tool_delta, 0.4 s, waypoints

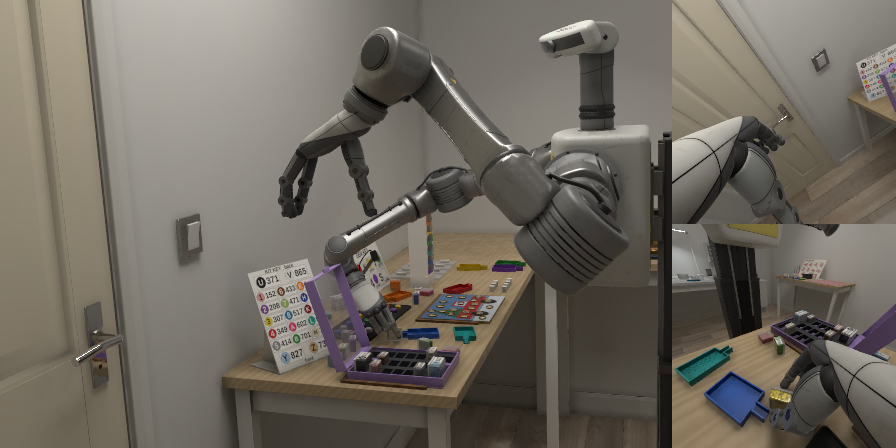R 115 582 1885, 49 86 11, 16 3 -99, 18, tips 15 27 134, 17 75 135, 7 47 81, -11 43 71. L -13 154 1126, 0 100 0, 93 0 -38, 104, tips 9 10 133, 25 -112 135, 7 -113 135, -11 -113 131. Base. Camera 609, -1 16 99, 100 6 0

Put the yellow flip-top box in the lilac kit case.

R500500500500500500487t501507500i500494500m500500500r500500499 L500500500500500500500 B500500500
